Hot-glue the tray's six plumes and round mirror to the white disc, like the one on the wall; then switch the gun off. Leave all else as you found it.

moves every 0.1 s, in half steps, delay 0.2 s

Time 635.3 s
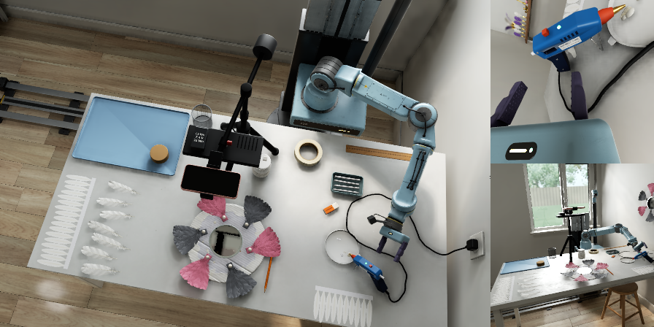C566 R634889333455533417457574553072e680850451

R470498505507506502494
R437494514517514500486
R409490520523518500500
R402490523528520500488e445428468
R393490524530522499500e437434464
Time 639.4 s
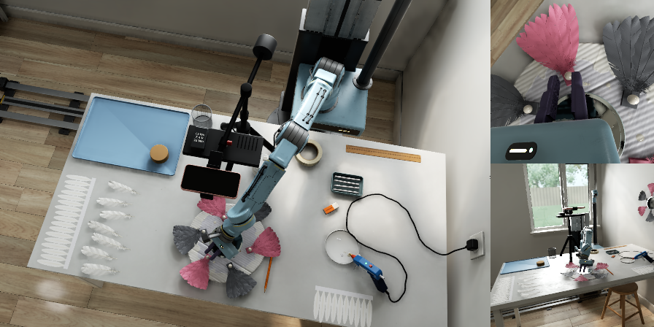C566 R477895335440564452437500578019e553842424

R503504492
hold
hold
hold
R500500500500500500491
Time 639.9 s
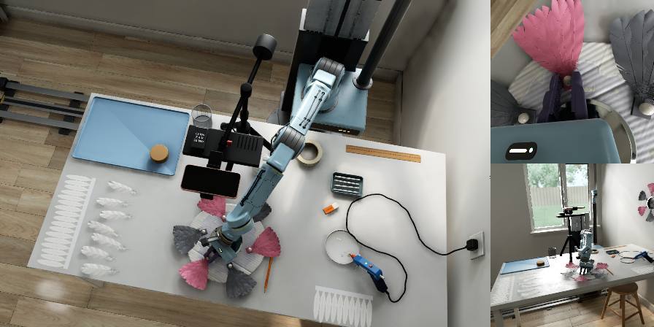C566 R477899333440564452437500578016e552848423

R500500500
hold
hold
hold
hold
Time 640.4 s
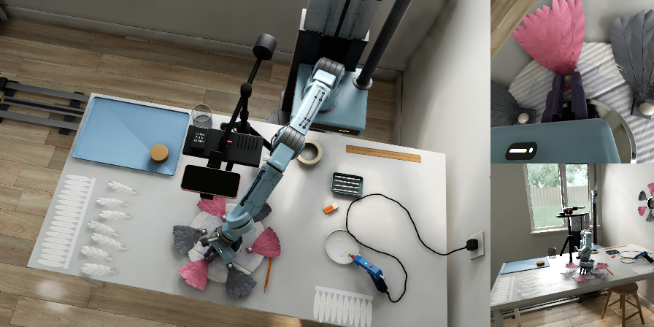C566 R477899333440564452437500578012e552848423

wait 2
R509488495500496500500
R518478486500494500500
R525488482500492500496
R525510482500490500500
R515518490
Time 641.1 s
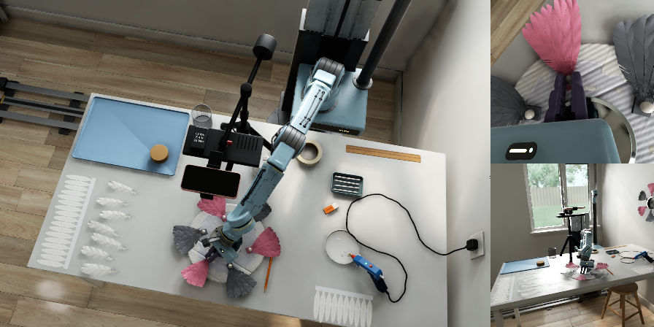C566 R479896332441564450435500576009e553846423

R507518495500498500504
R502514499
R500506500
hold
hold
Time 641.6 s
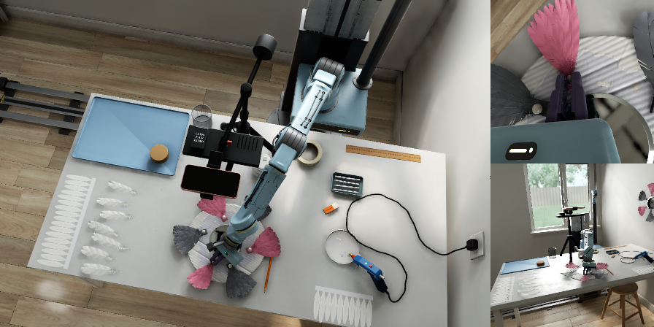C566 R482899329443563448432500573008e554847423

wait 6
R500504500
R498502501501500497510
R497502503499500498507
R495500504500500500512
R496498506
R496494506e507490502
R504476511
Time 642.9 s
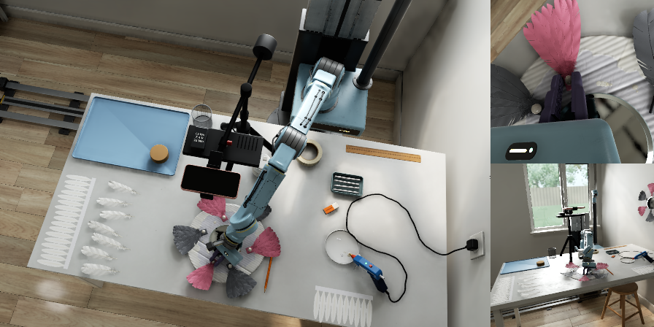C566 R482899329444564447432500573014e553847423

R514458518
R511452541500502500500
R502462561502504499500
R490478581502504499500
R484492587502504499500
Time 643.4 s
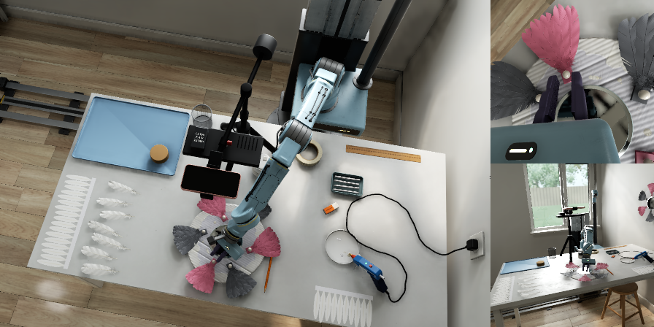C566 R483891335443564448432500573020e557834425

R483498588
R485500583500502500500
R488500564
R493500543498500501500
R496500523
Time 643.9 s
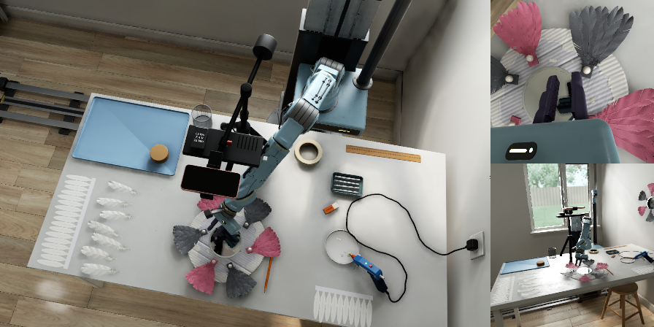C566 R480888357442564450434500575020e559815434

hold
hold
R485516489
R472530478
R470538477
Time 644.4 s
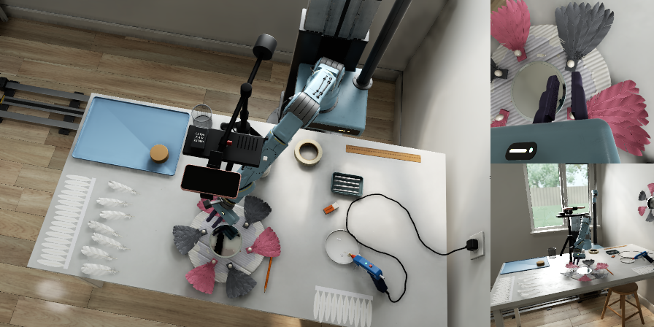C566 R479888363442564449434500575020e559812436

R477534479
R482530486
R491524493500500500496
R500512496
R504504494
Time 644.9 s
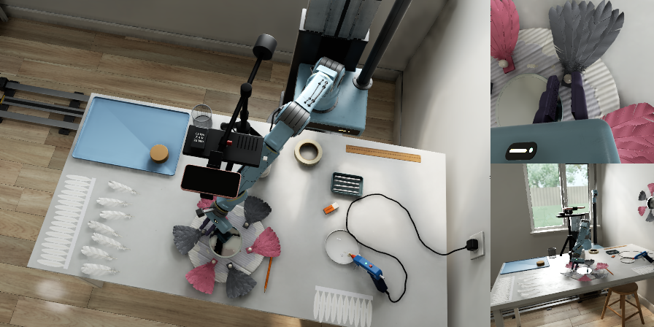C566 R472897358442564449434500575020e552823433

R504498494
hold
hold
R500500500500500500491
hold
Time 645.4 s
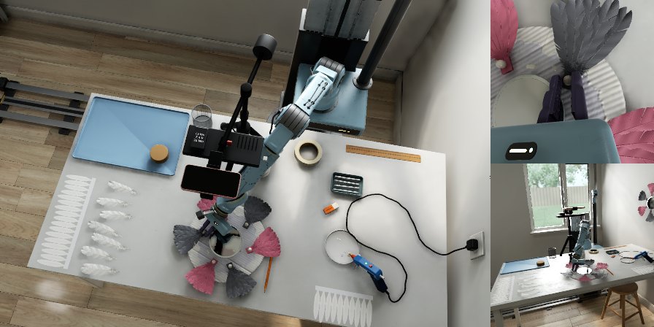C566 R473898357442564449434500575016e552824432

hold
hold
hold
hold
R500488494500506500500
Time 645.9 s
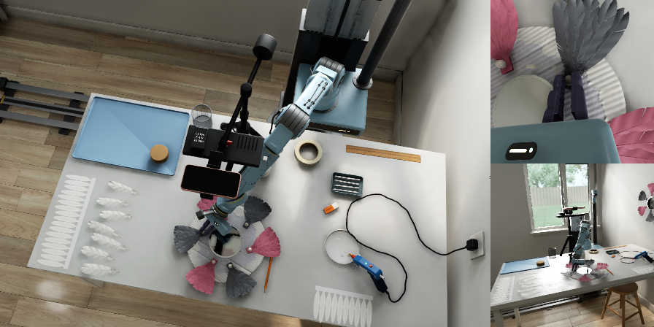C566 R473898357442564449434500575011e552824432

R498478488500514500500
R500482483500520500500
R497496480500524500500
R498500477500526500496
R498500477500526500500e529552465
R500502478501524502500
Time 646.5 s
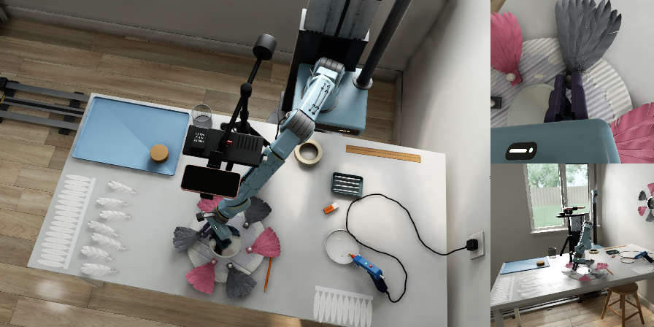C566 R472895353436564458445500584009e557828427

R501510480501522502500
R499516487500514500500
R498522494500506500500
R498516501
R500508500
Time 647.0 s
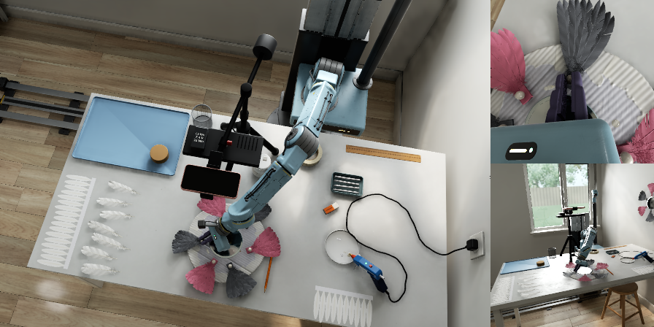C566 R472897348429564472463500593008e562842420

hold
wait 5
R500504500
R501502502502500499507
R499502503
R498500505499500498512
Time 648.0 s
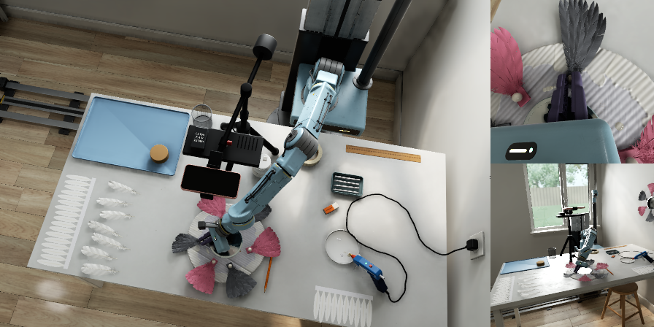C566 R472898348428563472464500593007e562843420

R498498505
R498494507500500500500
R510476509
R525456514
R543450528500502500500
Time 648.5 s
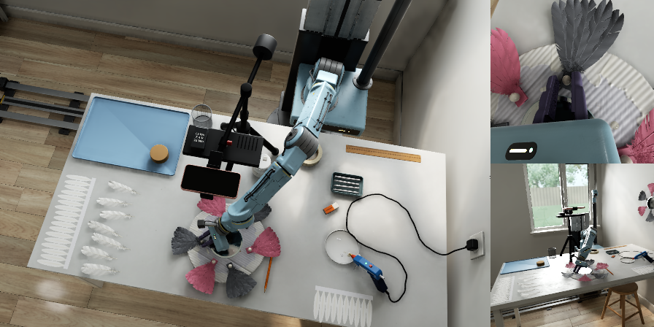C566 R472898350428564473464500593020e562842420

R556464545501504502500
R567480558501506502500
R573492566
R571498567500504500500
R564500561
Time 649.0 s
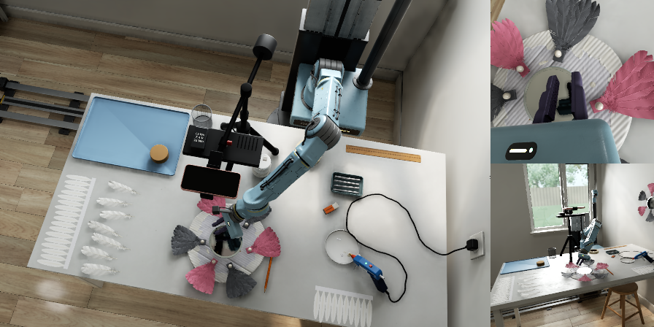C566 R486889360427563474467500594020e578824421

R550502547
R535502536501500497500
R518500519
R507500506
hold
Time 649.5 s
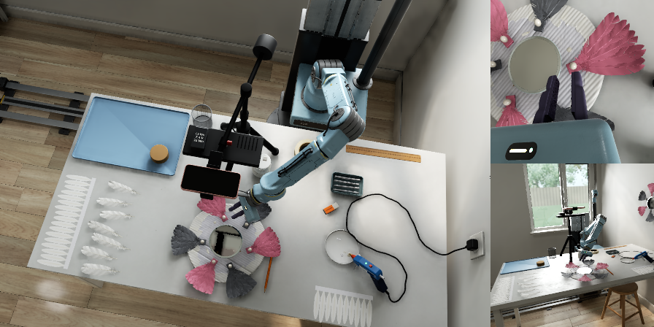C566 R500888374427564475467500595020e595814425

hold
R483516496
R467532493
R462538491
R471534492
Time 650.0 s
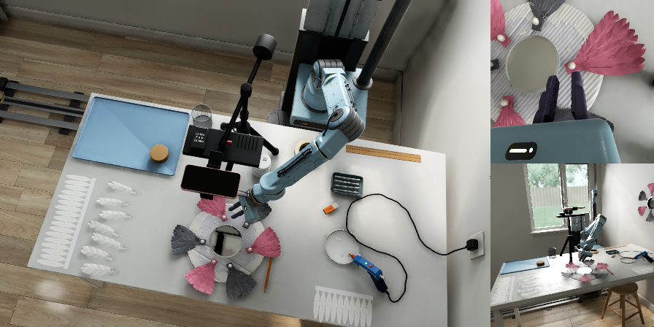C566 R498891373427564475468500595020e595814424

R481530495
R490524497500500500496
R498512494
R502504493
hold
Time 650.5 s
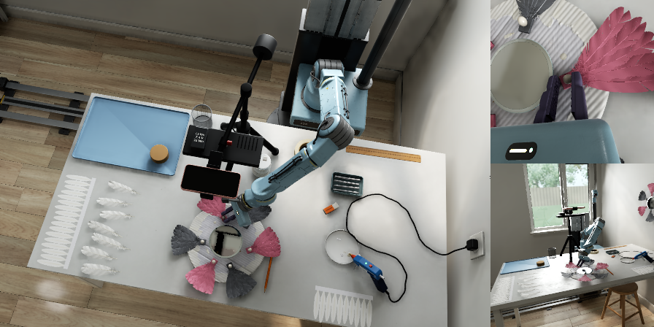C566 R492899372427564475468500595016e588822421

hold
R499500498500500500491
hold
R500500500
hold
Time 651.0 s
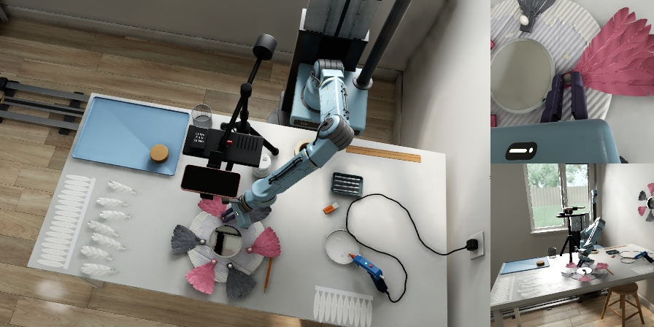C566 R492899371427564475468500595012e588823420

hold
hold
R487488494500504500500
R472478487500510500500
R459488484500514500500
R459504482500516500500e473544485
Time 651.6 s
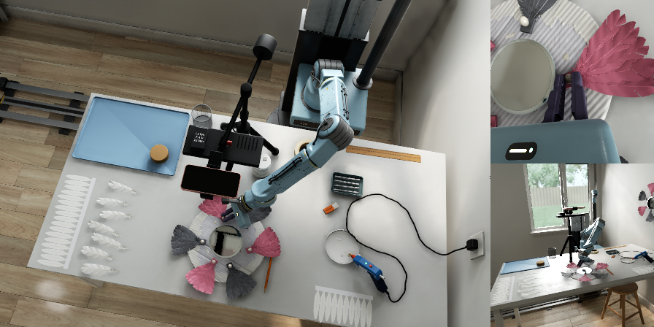C566 R491898370427564476469500595010e587823421

R472518487500510500496e483542485
R492522495e495524491
R498514501e500512496
Re501504497
hold
